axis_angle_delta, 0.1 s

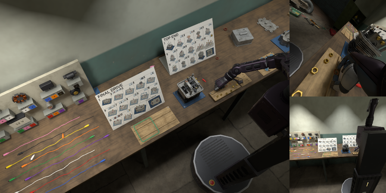R 410 -96 31, 0 0 -100, 9 100 0, 10, tips 14 23 91, 15 55 91, 6 36 62, -8 33 55, -18 33 50. Base. Camera -44 699 1407, 44 -20 -88, -49 -87 -5

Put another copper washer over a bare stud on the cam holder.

position: 0.0 0.0 -0.1; gripper: 0.6; thumb: 0.0 0.4 0.0; index: 0.0 -0.3 0.1; middle: 0.0 0.0 0.0; ring: 0.0 0.0 0.0; little: 0.0 0.0 0.0
base: 0.0 0.0 0.0
